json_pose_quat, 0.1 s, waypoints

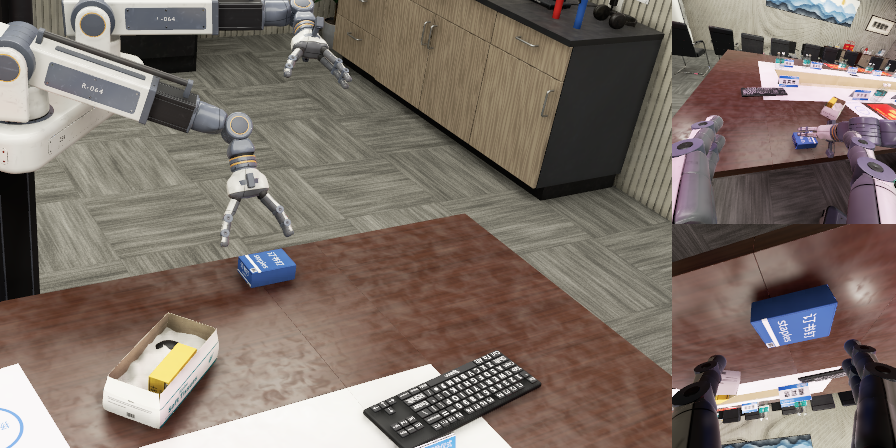R 604 -128 96, 43 -47 -77, 81 58 9, 126, tips 0 -74 146, 12 73 147, -12 73 147. L 619 202 365, 45 -82 -34, -85 -52 12, 126, tips 0 75 145, 12 -74 147, -12 -74 147. Camera 1098 -1781 1119, -17 86 -49, 96 26 12
{"right": {"position": [0.604, -0.128, 0.096], "rotation": [0.317, 0.442, 0.831, -0.115], "gripper": 0.126, "thumb": [0.000, -0.074, 0.146], "index": [0.012, 0.073, 0.147], "middle": [-0.012, 0.073, 0.147]}, "left": {"position": [0.619, 0.202, 0.365], "rotation": [0.324, 0.730, -0.370, 0.476], "gripper": 0.126, "thumb": [0.000, 0.075, 0.145], "index": [0.012, -0.074, 0.147], "middle": [-0.012, -0.074, 0.147]}}

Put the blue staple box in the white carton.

{"right": {"position": [0.605, -0.104, 0.094], "rotation": [0.343, 0.390, 0.844, -0.134]}, "left": {"position": [0.619, 0.202, 0.364], "rotation": [0.321, 0.730, -0.370, 0.477]}}
